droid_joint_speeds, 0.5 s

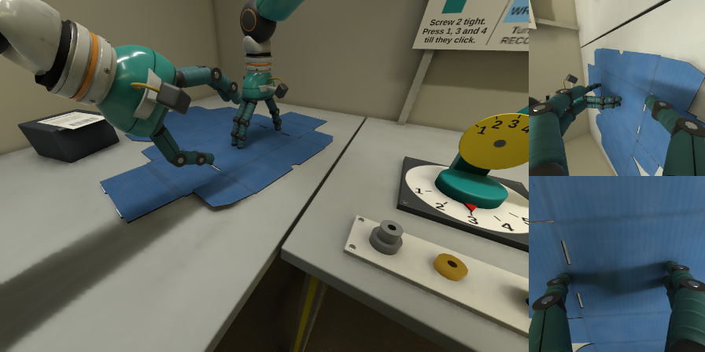R joints 101 65 -125 73 -58 52 102, 526 -412 836, 1 0 -100, -1 100 0, 126, tips 0 -75 145, 12 74 146, -12 74 147. L joints 74 20 -64 90 -108 41 171, 428 -224 930, 7 -81 -58, -5 58 -81, 84, tips 0 49 146, 12 -52 147, -12 -52 147. Torso joints 474. Base. Head -46 35. Camera 168 -62 1044, 57 -59 -57, -72 -70 0

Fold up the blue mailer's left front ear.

[0.00, 0.00, 0.00, 0.00, 0.00, 0.00, 0.00, 0.07, 0.000, 0.000, 0.000, 0.000, 0.000, 0.000, 0.000, 0.000, 0.000, 0.00, -0.01, 0.00, -0.03, 0.01, 0.00, -0.02, 0.30, 0.000, 0.003, 0.001, 0.000, 0.000, 0.000, 0.000, 0.000, 0.000, 0.000, 0.000, 0.000, 0.000, 0.00, 0.00]
